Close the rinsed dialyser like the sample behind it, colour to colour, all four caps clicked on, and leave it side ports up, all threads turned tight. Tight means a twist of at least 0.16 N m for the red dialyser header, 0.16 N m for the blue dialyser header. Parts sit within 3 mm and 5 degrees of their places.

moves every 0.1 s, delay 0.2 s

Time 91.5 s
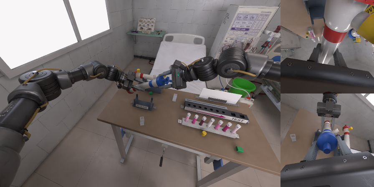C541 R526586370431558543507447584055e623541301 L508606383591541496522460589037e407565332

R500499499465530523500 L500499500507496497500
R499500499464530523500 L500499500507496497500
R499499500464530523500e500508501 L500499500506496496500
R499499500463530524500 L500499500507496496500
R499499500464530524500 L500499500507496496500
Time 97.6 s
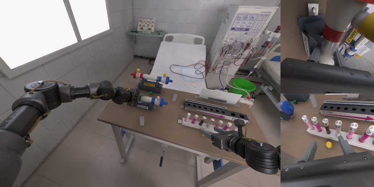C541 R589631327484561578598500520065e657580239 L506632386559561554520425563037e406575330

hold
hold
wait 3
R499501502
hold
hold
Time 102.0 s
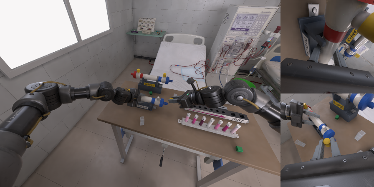C541 R542612365442562553569501573020e631582292 L506632386559560554520424562037e406575330

hold
hold
R500500500500500500500
R498501502
R491502508502500500500
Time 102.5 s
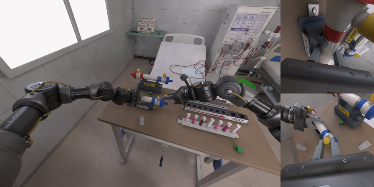C541 R537611369439561551564500577020e626581296 L506632386559560554520424562037e406575330

R482503515503500500500
R479503517503500499500
R482503515502500499500
R489505509502500500500
R496507505
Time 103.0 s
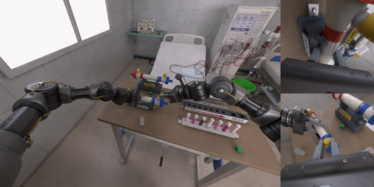C541 R530612374440560553564497577020e619583301 L506632386559560554520424562037e406575330

R500509502
R500509501
R500509501
R500510501
R500512501
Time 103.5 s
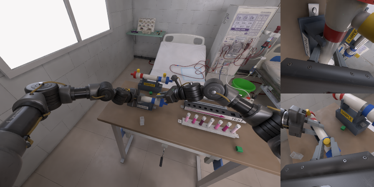C541 R528615376439559554564496577020e618585301 L506632386559560554520424562037e405575330

R500512501
R501512501
R501516501
hold
hold
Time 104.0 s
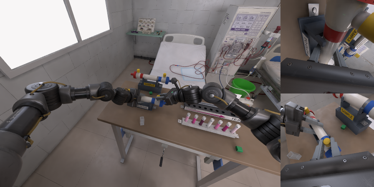C541 R528619376439557555564495577020e618588300 L506632386559560555520424562037e406576330

R501511501
R501507501
R500502501
R500498501
R500497501
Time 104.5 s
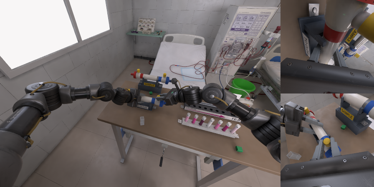C541 R528619376439557555564496577020e618588300 L506632386559560555519424562037e406576330

hold
hold
hold
R501498500500500500517 L500508500498500502517
hold
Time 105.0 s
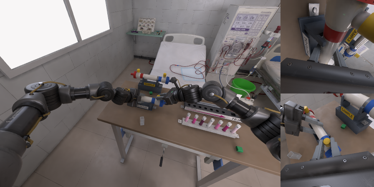C541 R528618376440559553564496577020e617587300 L506632386559560554519424562037e405575330

hold
hold
R500499500 L500502499500501500500
R501491498 L500499499
R502480495 L498495498
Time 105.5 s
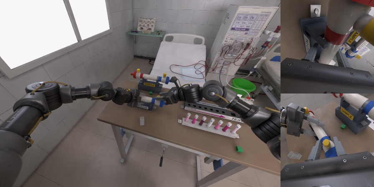C541 R528618376440559554564496577037e618586300 L506633386558561553520426564053e406575330

R506473484 L492487493
R511470473 L486481487
R513471467 L482477481
R513473466 L480473477
R511480472 L478470472e473478490
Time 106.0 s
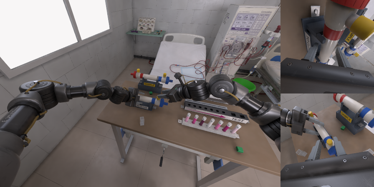C541 R530607369440559554564496577037e622581298 L503629383559561553521426563054e402573328

R508486481 L478470470e473474490
R504493490 L482475474e479479491
R501498497 L487483481
L493490490
hold
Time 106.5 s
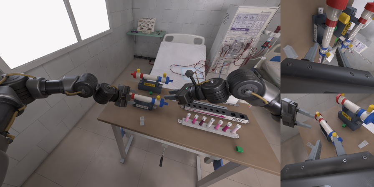C541 R536597357440559554564496577037e630574294 L491612368559561553520425563054e387561323

hold
hold
hold
hold
hold
R500500499
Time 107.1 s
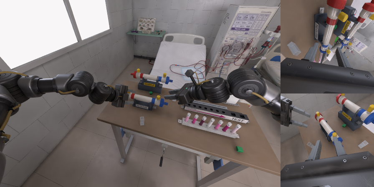C541 R536597357440559553564496577037e630574294 L490611366559561553521425563054e387560323

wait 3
L506507506501497502500
L511515513503494504500
L517522518504492505500
L519524521505492506500
L517521518504492506500
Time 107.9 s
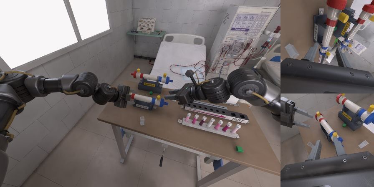C541 R536597357440559554564496577037e630574294 L493614369555562556520425563054e392561325

L512516514503494504500
L510513513
L509514514501499501500
L509514514
L509513515
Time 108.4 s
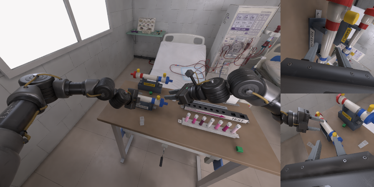C541 R536597357440559553564496577037e630574294 L500624378543562565519423561054e406567331

L509512513
L507510511e509503502
L504506506
hold
hold
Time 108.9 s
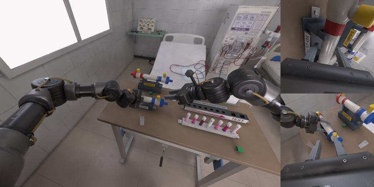C541 R536597357440559553564496577037e630574294 L505631385543562566519423561054e412572332

hold
L500500500500500500460
L500500500500500500460
L500500500500500500460
L500500500500500500460
L500500500500500500490
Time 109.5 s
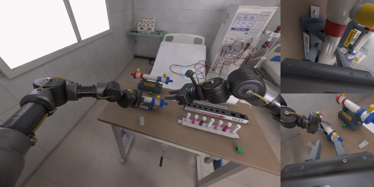C541 R536598357440559553564496577037e630574294 L505632386543562566519423560037e413572333

L500500500500500500490
L500500500500500500490
L500500500499500500500
L500501499497500501500
L500501499496500501500
L500501499497500501500
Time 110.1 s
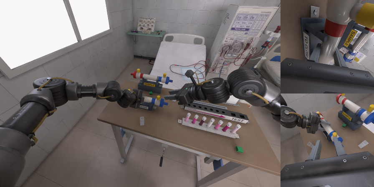C541 R536598357440559553564496577037e630574294 L505632386542564565520424562037e413571333

L500501499498500500500
hold
hold
L500501500500499500517
hold
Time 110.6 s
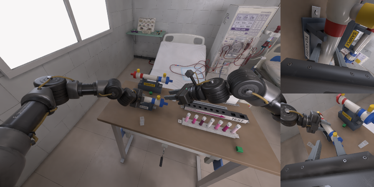C541 R536598357440559553564496577037e630574294 L505632386542566563521426564037e414571333

L500500500
hold
L499498499
L496493494
L493487489
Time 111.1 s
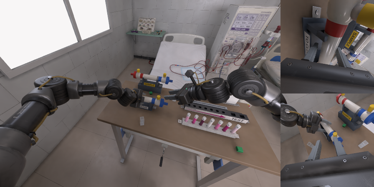C541 R536598357440559553564496577037e630574294 L505632386541566563520426564054e414571333

L489482485
L487479482
L485475479
L482474476
L481474476e484477496
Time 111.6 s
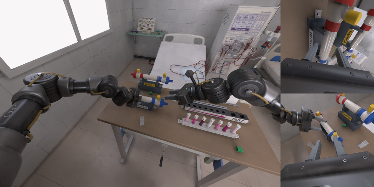C541 R536598357440559553564496577037e630574294 L500624378541566563520426564054e409566332

L482475477e486475497
L486481482e490480497
L491487487e493486498
L495493494e497492499
hold
